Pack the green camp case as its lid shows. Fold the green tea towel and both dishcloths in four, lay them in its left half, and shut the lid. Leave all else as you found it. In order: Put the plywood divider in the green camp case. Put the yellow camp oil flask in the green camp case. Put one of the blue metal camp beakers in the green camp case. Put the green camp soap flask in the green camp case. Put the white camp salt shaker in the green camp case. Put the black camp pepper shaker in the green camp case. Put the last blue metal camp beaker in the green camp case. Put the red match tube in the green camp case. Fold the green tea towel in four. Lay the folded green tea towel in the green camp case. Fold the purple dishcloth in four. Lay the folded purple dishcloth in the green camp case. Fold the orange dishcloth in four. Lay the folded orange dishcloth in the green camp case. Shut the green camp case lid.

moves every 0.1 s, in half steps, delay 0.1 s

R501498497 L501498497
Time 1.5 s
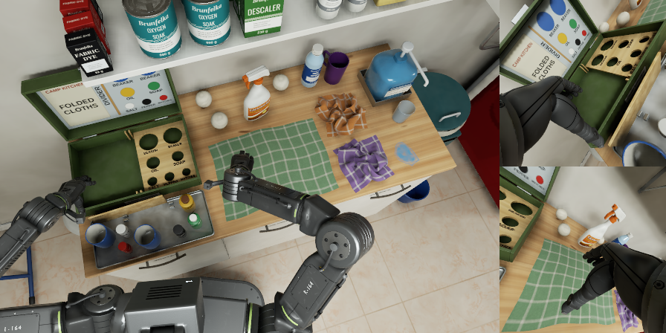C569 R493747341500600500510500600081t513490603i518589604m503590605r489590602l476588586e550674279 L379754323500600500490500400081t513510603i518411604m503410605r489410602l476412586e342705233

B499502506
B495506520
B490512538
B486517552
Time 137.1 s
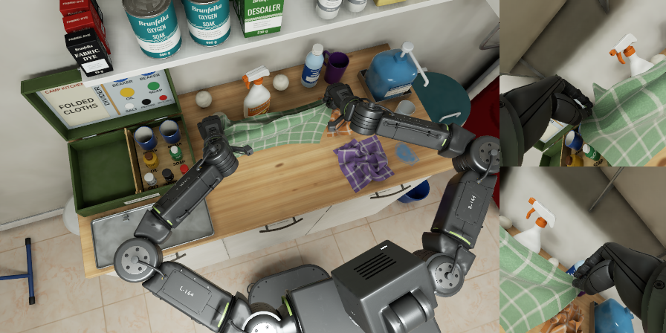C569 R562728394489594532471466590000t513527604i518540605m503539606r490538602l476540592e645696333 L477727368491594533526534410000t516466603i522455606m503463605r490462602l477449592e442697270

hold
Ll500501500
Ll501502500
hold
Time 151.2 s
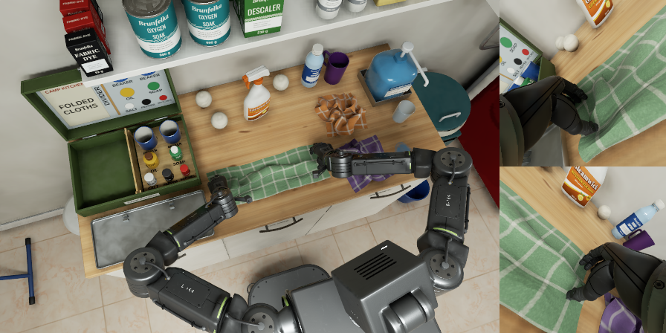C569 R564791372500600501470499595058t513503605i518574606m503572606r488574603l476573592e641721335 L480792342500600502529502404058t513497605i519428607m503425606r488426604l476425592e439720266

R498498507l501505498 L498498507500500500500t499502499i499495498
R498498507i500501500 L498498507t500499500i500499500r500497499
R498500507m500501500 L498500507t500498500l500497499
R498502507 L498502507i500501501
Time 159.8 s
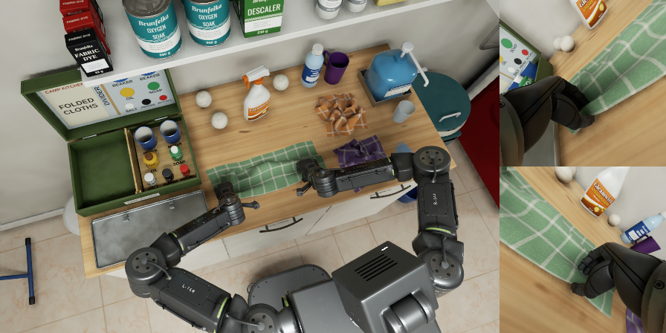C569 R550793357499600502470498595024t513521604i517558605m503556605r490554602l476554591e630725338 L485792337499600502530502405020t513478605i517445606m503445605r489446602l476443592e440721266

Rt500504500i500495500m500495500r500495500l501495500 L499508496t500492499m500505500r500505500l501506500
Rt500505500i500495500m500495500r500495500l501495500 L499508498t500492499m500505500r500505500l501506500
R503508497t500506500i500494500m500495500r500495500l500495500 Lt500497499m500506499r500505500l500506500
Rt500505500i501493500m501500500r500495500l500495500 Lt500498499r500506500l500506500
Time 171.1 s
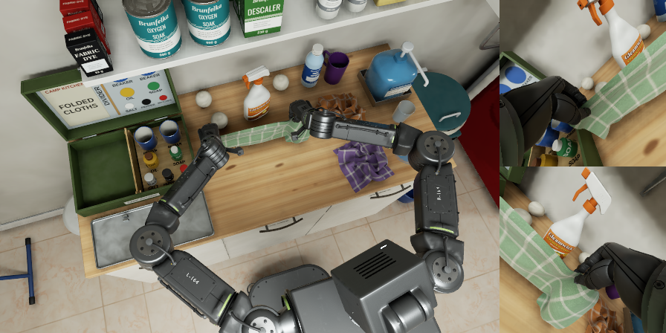C569 R540759395493599516463483591000t512534605i520544606m501543606r489538603l477540592e623709341 L474759375496599517521517404000t514464603i517451605m504453604r489456603l477455592e445708278

R514510453 L514510453496500499500
R514510453497500499500 L512508454
R514510453 L514508453
R514510453496500499500 L513510451497500499500
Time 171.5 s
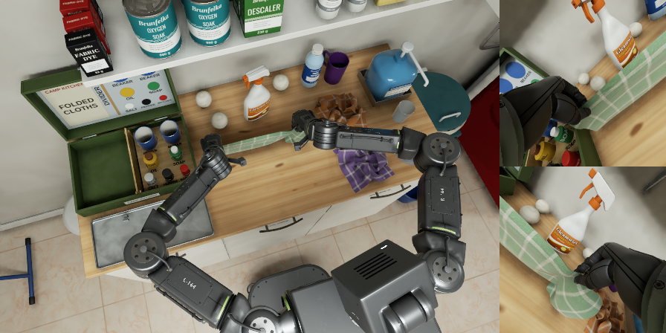C569 R542761387494599514463484592000t512534605i520544606m501543606r489538603l477540592e627710340 L476761367496599515521515403000t514464603i517451605m504453604r489456603l477455592e443708274

R514512453 L514512453497500499500
R514514453497498499500 L512514454496500499500
R515516455497498497500e511504496 L512514454
R515516455e510502497 L512516454497502499500
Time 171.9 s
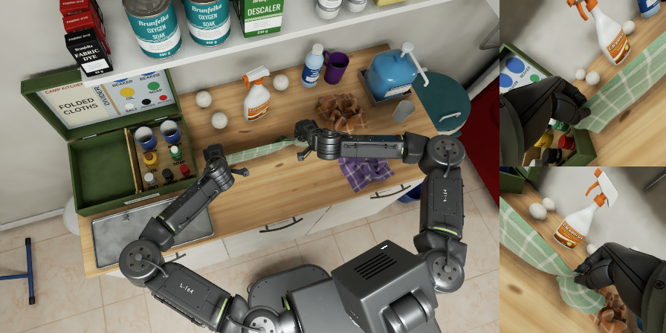C569 R545763379494599513463486592000t512534605i520544606m501543606r489538603l477540592e630711339 L478763359497599514521514403000t514464603i517451605m504453604r489456603l477455592e440710270

R513516456e510504497 L513518456497502499500
R513518456497498499500e511508496 L513520456
R513518456e511508496 L513518456496502499500
R513522458 L513520456e492504482
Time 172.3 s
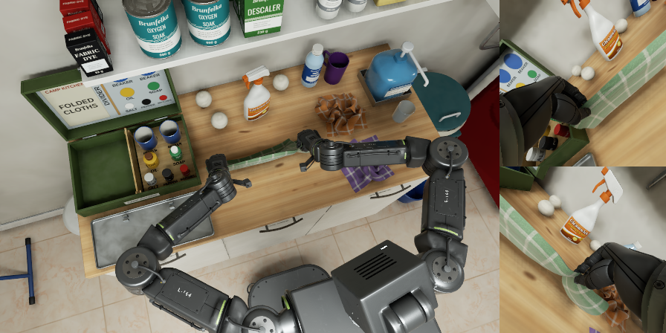C569 R547766372495599511462488592000t512534605i520544606m501543606r489538603l477540592e633712339 L480766351497599512520513403000t514464603i517451605m504453604r489456603l477455592e438711266

R513522458497498499500 L512522458e492500484
R514524460496498499500 L512524458498502501500e496504487
R512526460 L510526461496502499500
R513528462497498499500 L512528460496502499500
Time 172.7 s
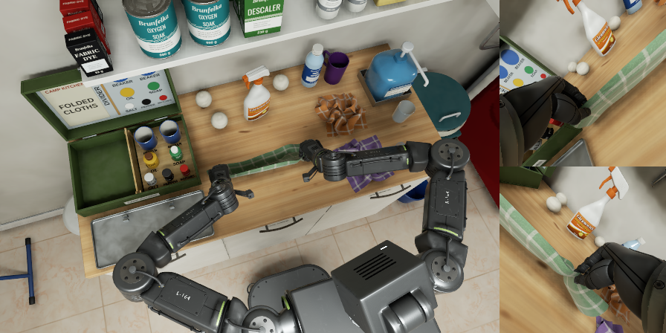C569 R549770364496599510461489591000t512534605i520544606m501543606r489538603l477540592e635714338 L482770344498599511519511402000t514464603i517451605m504453604r489456603l477455592e437712262

R511530463497496499500 L511530463496502499500
R512532465497496499500 L509532463
R510534465 L508532466497504499500
R511532469497498499500 L509532470
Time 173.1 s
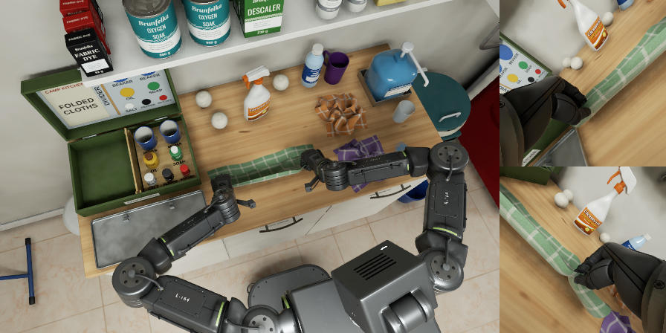C569 R551776358496600508459491591000t512534605i520544606m501543606r489538603l477540592e636717337 L484776338498600509518509402000t514464603i517451605m504453604r489456603l477455592e436714260

R510528472497498499500 L508528472498502501500
R508520479497498499500 L508522479498502501500
R506514485497498499500 L505514484
R503508491 L503508491
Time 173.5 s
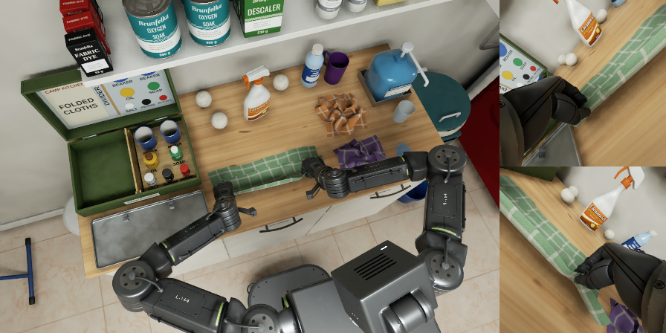C569 R552781354497600507458492591000t512534605i520544606m501543606r489538603l477540592e637720336 L485781333498600508516508402000t514464603i517451605m504453604r489456603l477455592e436717258

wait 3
L501498497
hold
hold
R503504497 L501504496498496501500
R504510494 L500510494497492499500
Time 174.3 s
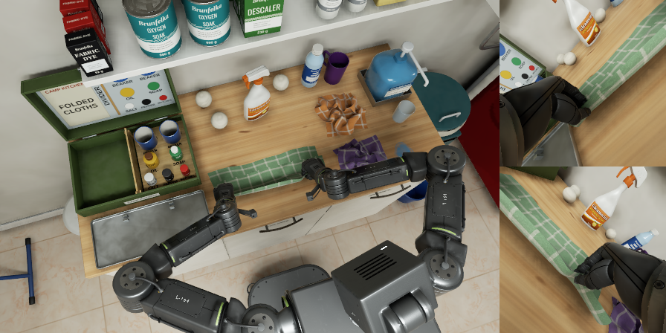C569 R552782353497600506458493590000t512534605i520544606m501543606r489538603l477540592e637721336 L485782333499600507516508402000t514464603i517451605m504453604r489456603l477455592e436717257

R503518491497500499500 L501518491497486499500
R504524488 L501522489497480499500
R503524489e494504502 L501524489498480501500
R503522491497500499500e496504501 L501522489497482499500
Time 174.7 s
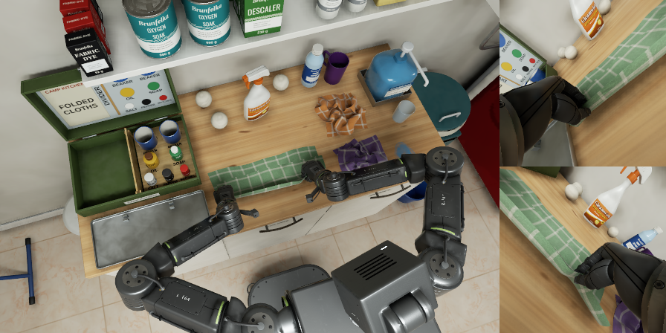C569 R552785352497600505458494590000t512534605i520544606m501543606r489538603l477540592e637722336 L485785331499600505525506403000t514464603i517451605m504453604r489456603l477455592e436719258

R502520493 L502520493498484501500
R501520496 L500518494497486499500
R501518497 L501516496498488501500m500505498
R501514497499500498500 L499514498498490501500
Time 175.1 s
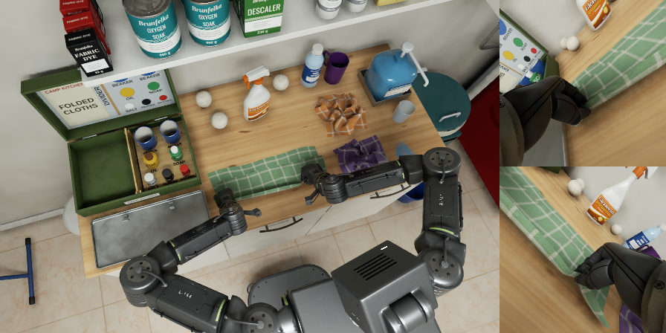C569 R552789351498600504458495591000t512534605i520544606m501543606r489538603l477540592e636724336 L485789330499600504534504406000t514464603i517451605m504453604r489456603l477455592e438721261

R501510497 L499510498498492501500
R501508497 L499506498500494500500
L499504498500496500500
hold
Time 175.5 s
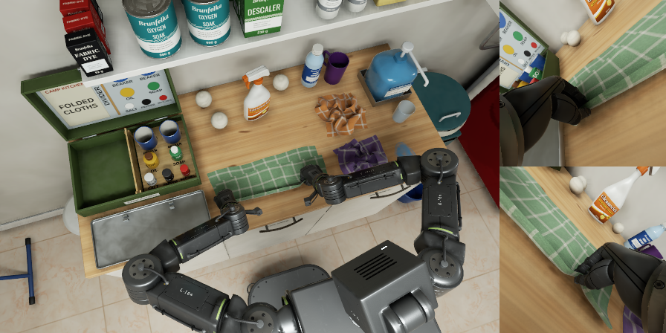C569 R552791351499600504458496591000t512534605i520544606m501543606r489538603l477540592e635725336 L485791330499600503539503408000t514464603i517451605m503454604r489456603l477455592e438723262

hold
hold
R502500499498498501500
R502502499 L501500497
R502504499500500500500 L501502497
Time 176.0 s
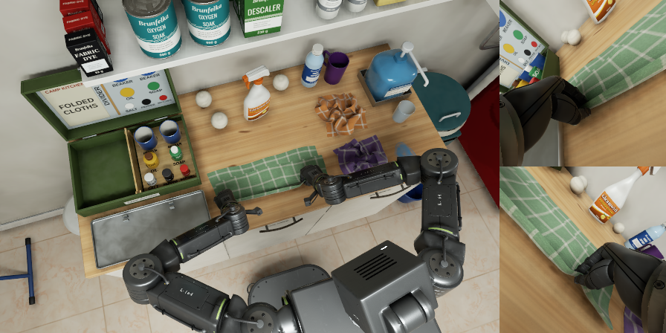C569 R552791350499600503457497590000t512534605i520544606m501543606r489538603l477540592e635725336 L485791330499600503539503408000t514464603i518451605m503454604r489456603l477455592e439723262

R502504499 L502504499
R502504499 L500504500
R502506499 L500504500
L499504498
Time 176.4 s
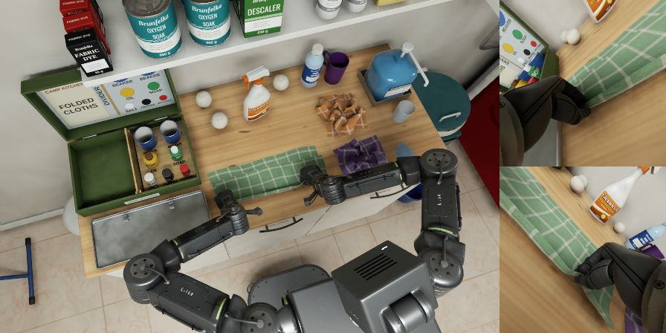C569 R552792351499600503458496591000t512534605i520544606m501543606r489538603l477540592e635726336 L485792330498600503539503408000t514464603i518451605m503454604r489456603l477455592e439724262

L499506498
L499506498
L500506500
hold
hold
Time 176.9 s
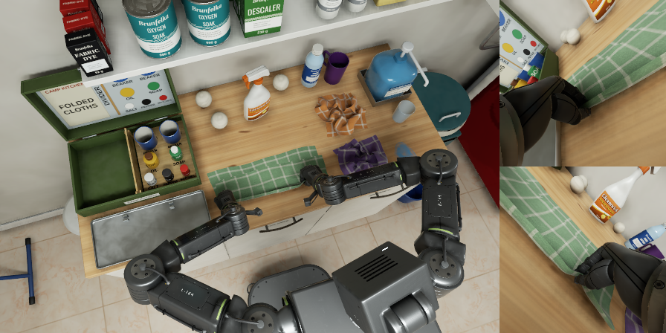C569 R552792351499600504458496591000t512534605i520544606m501543606r489538603l477540592e635726336 L485793330498600503539504408000t514464603i517451605m503454604r489456603l477455592e439724262

R502500499 L500500500
R503494501 L500494500
R501486502 L498486501502500499500
R501478502503500501500 L498478501
R499474504 L497474503
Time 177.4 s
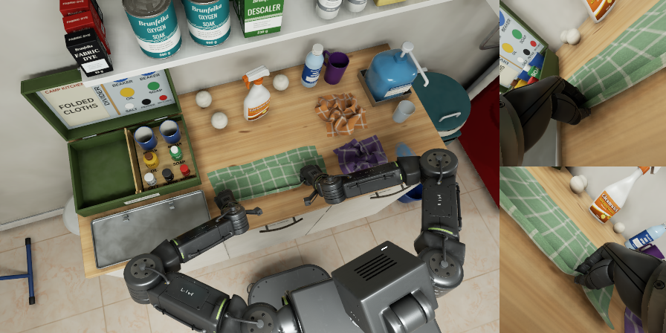C569 R552791351499600503458497591000t512534605i520544606m501543606r489538603l477540592e635725336 L485792330498600503539504408000t514464603i517451605m503454604r489456603l477455592e439724262

R497476509 L496474506
R495484516 L494482513
R492494520 L491490518
R492504520 L492502520
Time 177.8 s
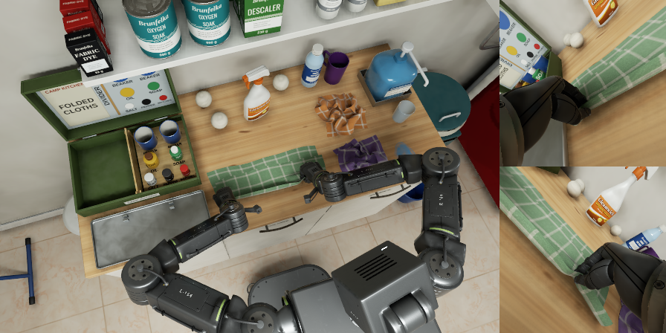C569 R551788352498600504458495591000t512534605i520544606m501543606r489538603l477540592e635724336 L485788332499600504539504408000t514464603i517451605m503454604r489456603l477455592e438722262

R494512515500498500500 L492510515
R497516509 L495514510
R499518504497500499500 L496516506500500500500
R501516502 L498514501497500499500
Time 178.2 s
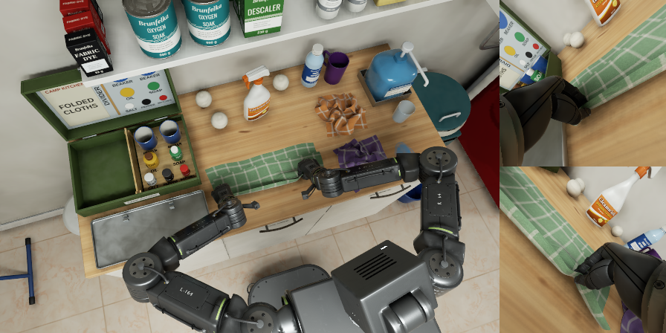C569 R550789355498600504457496590000t512534605i520544606m501543606r489538603l477540592e634724337 L483790335499600504539504408000t514464603i517451605m503454604r489456603l477455592e439723263

R500512500 L498510501
hold
L499502498
hold
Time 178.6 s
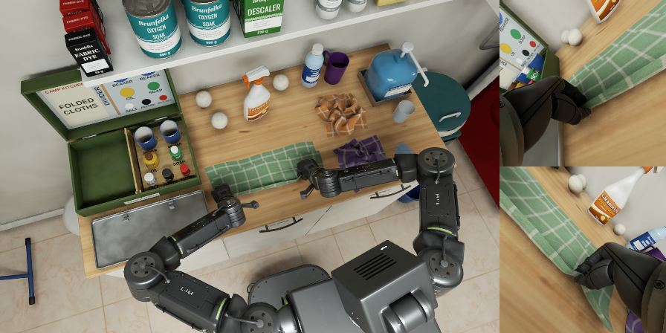C569 R549792356499600503458497591000t512534605i520544606m501543606r489538603l477540592e633726337 L483792335499600503539503408000t514464603i517451605m503454604r489456603l477455592e439724263

hold
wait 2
R502502499 L499500498
L499502498
R502504499 L499504498
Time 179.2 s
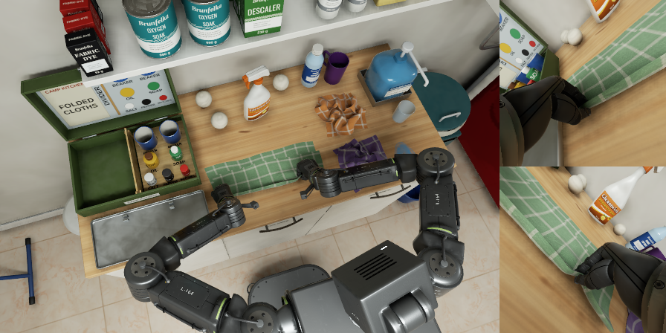C569 R549792356499600503458497591000t512534605i520544606m501543606r489538603l477540592e633726337 L483792335499600503539503408000t514464603i517451605m503454604r489456603l477455592e439724263

L500504500
R502504499 L500504500
hold
hold
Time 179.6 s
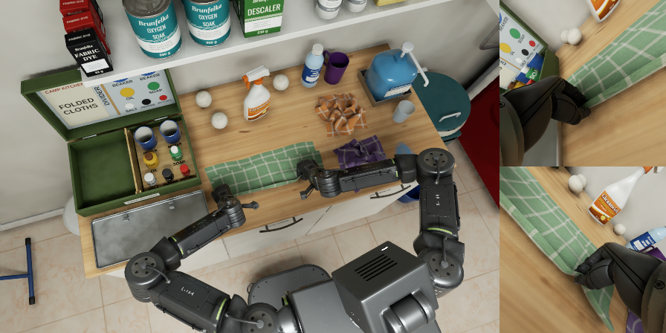C569 R549792356499600503458497591000t512534605i520544606m501543606r489538603l477540592e633726337 L483793335499600503539503408000t514464603i517451605m503454604r489456603l477455592e439724264

hold
R502506499
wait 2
R501502502t503522490i497486494m503493496r500502500l499502500 L499500503t501484493i500509497m500503499r500499500l500498501
R499498504t501506497i498502500m502503499r499510501l498510502 L497496505t500499498i500499499m500494500r500491500l499491501
R500498506t501486500i500515501m502518500r499520501l499523501 L498496507t499516501i500488500m500485501r500485500l499482501
R501498508t500479500i500518500m501521500r499522500 L498496507t499522502i500484501m500483501r501483500l500485500
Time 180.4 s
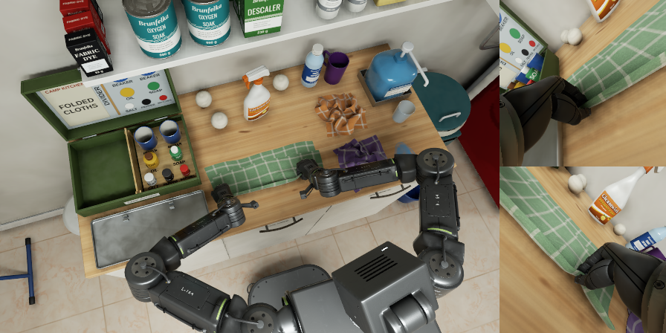C569 R549792356499600503458497591000t513535604i517547607m503546606r489544603l475546593e633726337 L483793336499600503540503408002t514465603i518450604m503451604r489451603l476449593e439724264

R500496506t500478500i500519499m501517499r501515499l502516498 L500496506t499522502i500485501m500484501r501489500l501489499
R499496504t500488500i499510498m500508499r502509499l502508499 L499498504t500511500i500493500m500489500r500492499l501493499
R499498504i500503499r501505499l501505499 L499498504t500504500m500493500l501495499
R497500505 L499500504m500499500
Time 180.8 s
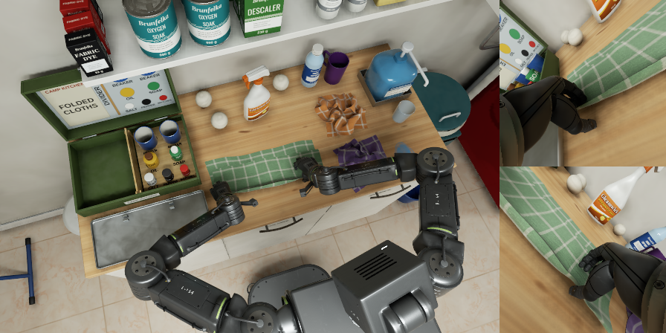C569 R549792358499600503458497590039t513513604i517566605m503565605r489564603l477566592e633726337 L482792337499600503539503408040t513486604i518435605m503432605r490436602l476434592e439724264

R497500505 L500498506m500503500r500499500
R499498504 L500498506
R499498504 L500498506
R500498506 L499500504
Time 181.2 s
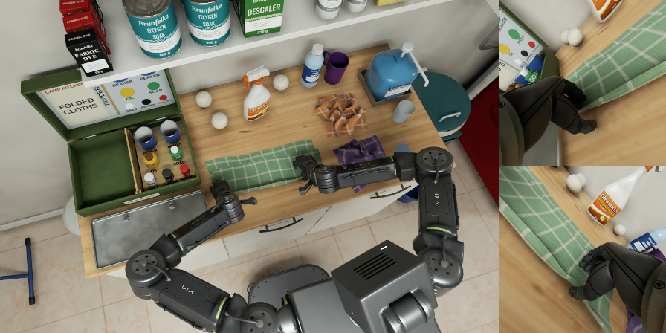C569 R549792359499600503458497591040t513513605i518565606m503565605r489566602l477567592e632726337 L482792338499600503539503408040t513487605i518435605m503434605r490434602l477432591e440724265

R498498507 L499500504
L497500505
R499498503
hold
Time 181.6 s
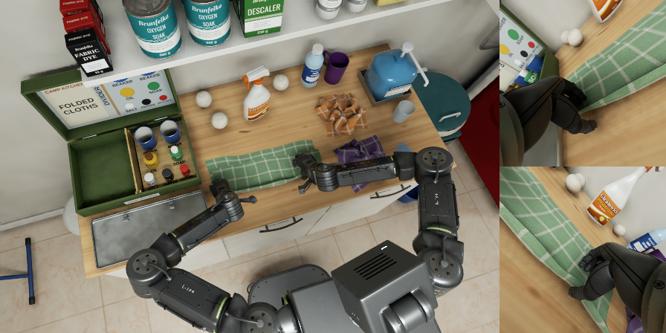C569 R548792360499600503458497591040t513513605i518565606m503565605r489566602l477567592e632725337 L481792340499600503539503408040t513487605i518435605m503435605r490434602l477432591e440724265

hold
hold
R502486499t500498500i500502500m500502500r500502500l500503500 L502490499500502500500t500503500i500497501m500497501r500497500l500497500
R502472499t500494500i500507500m500507500r500507500l500507500 L502480499t500508499i500491500m500490500r500491500l500492500
R506454500 L502466499501504502500t500513500i500487500m500485500r500486500l500488498
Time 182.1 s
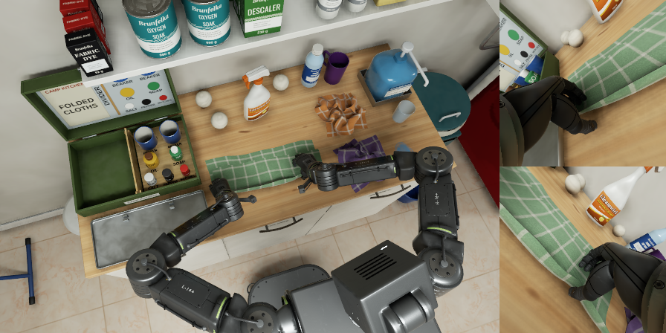C569 R548790361499600503458497590042t513512605i518566606m503566605r489567602l476569592e632725337 L481792340499600503539503408043t513488605i518433606m503433605r490433602l477430592e440724265

R511444503 L502458499501504502500t500517500i500484500m500483500r500486500l500487496
R520440504e523464499 L503454501503506501500t500517499i500487500m500485500r500484500l500489495
R527440506e532460496 L503456501503508501500i500491498l500492496
R535442505e539462491 L503456501500512500500
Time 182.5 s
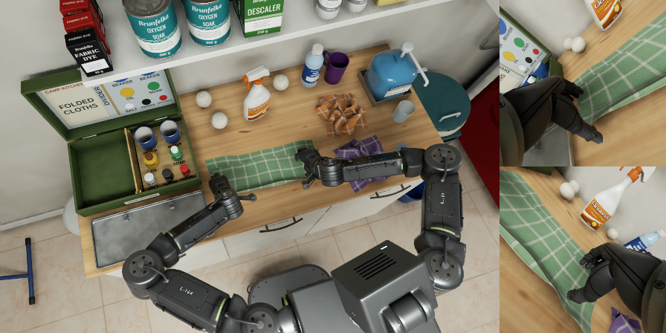C569 R550781361499600503458497590053t513507605i518572606m503572605r489572602l476574592e634721337 L481785340499600503536504407081t513508604i518414605m503413606r489413602l477415587e439721264

R538444506e542466488 L503456503500518500500
R540446506e544468486 L503456503500524500500i500496499
R538446506e539470483 L503456503500524500500e492472490
R536450507500500500500e537474484 L503458503500522500500
